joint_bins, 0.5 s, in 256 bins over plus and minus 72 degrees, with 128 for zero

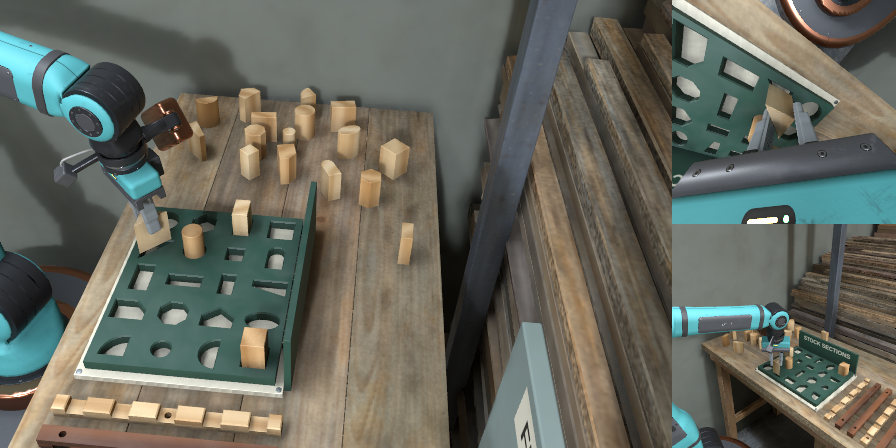R joints 17 -25 125 6 77 -60, 401 -78 81, 9 8 -99, -67 74 0, 27. Camera 695 -863 791, 0 75 -67, 100 3 4

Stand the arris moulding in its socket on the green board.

128 128 130 128 126 128 0
